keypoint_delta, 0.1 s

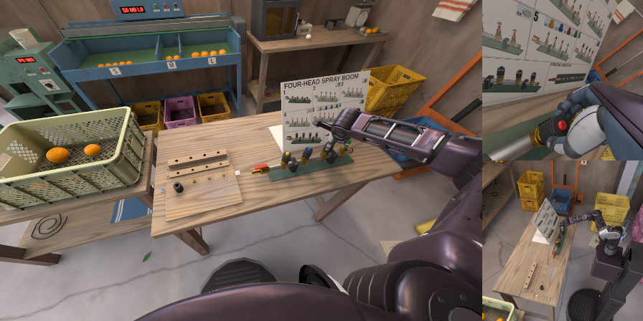R 346 461 434, -1 100 1, 67 0 75, 23, tips 12 20 105, 21 56 105, 6 56 105, -8 36 47, -18 35 43. Base. Head -9 52. Camera 568, 0 79 61, 100 0 0

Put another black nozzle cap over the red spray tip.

R499500501502500493502499505t500498500i500503500m501503500r500500500l501499501 B500500500
